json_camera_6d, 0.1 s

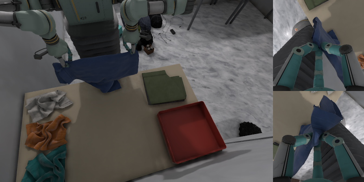R -370 -152 713, -5 44 90, -27 -87 42, 5, tips 0 -18 145, 7 1 147, -6 -1 147. L -32 -235 773, -5 44 90, 27 87 -41, 1, tips 0 15 145, 5 -3 146, -4 -1 147. Base. Camera 897, 5 -44 -90
{"right": {"position": [-0.370, -0.152, 0.713], "rotation": [-0.963, 0.217, -0.161, -0.266, -0.870, 0.415], "gripper": 0.005, "thumb": [0.000, -0.018, 0.145], "index": [0.007, 0.001, 0.147], "middle": [-0.006, -0.001, 0.147]}, "left": {"position": [-0.032, -0.235, 0.773], "rotation": [0.961, -0.224, 0.162, 0.272, 0.868, -0.415], "gripper": 0.001, "thumb": [0.000, 0.015, 0.145], "index": [0.005, -0.003, 0.146], "middle": [-0.004, -0.001, 0.147]}, "base": [0.000, 0.000, 0.000]}

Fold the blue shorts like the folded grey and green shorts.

{"right": {"position": [-0.370, -0.136, 0.724], "rotation": [-0.964, 0.212, -0.159, -0.261, -0.872, 0.415], "gripper": 0.028, "thumb": [0.000, 0.003, 0.133], "index": [-0.026, -0.014, 0.117], "middle": [0.029, -0.016, 0.116]}, "left": {"position": [-0.029, -0.220, 0.785], "rotation": [0.960, -0.231, 0.160, 0.278, 0.866, -0.415], "gripper": 0.030, "thumb": [0.000, -0.009, 0.130], "index": [-0.024, 0.014, 0.119], "middle": [0.029, 0.016, 0.116]}, "base": [0.000, 0.000, 0.000]}
